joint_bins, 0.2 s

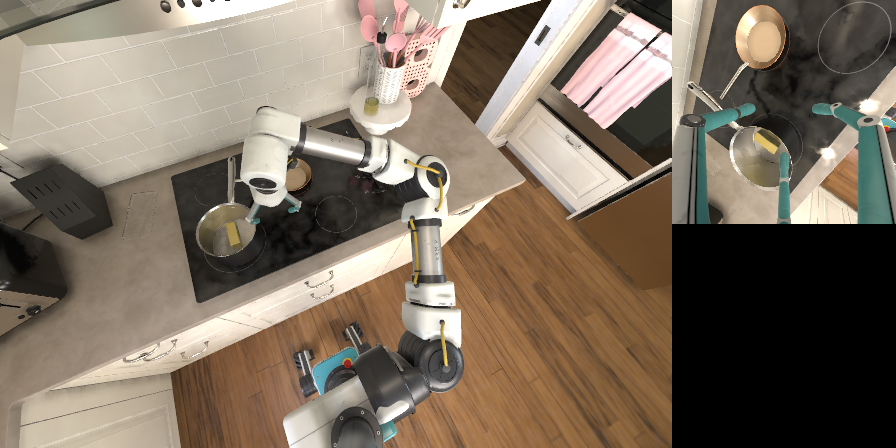R joints 118 29 -75 92 -88 101 67, 584 -23 181, 32 7 -95, -95 8 -31, 99, tips 0 -56 200, 48 28 200, -48 28 200. Torso joints 230. Base. Camera 171 -32 821, 39 -19 -90, -43 -90 0

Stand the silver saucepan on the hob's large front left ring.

128 149 132 142 125 127 127 183 128 122 128 133 131 128 123 131 128 128 128 128 128
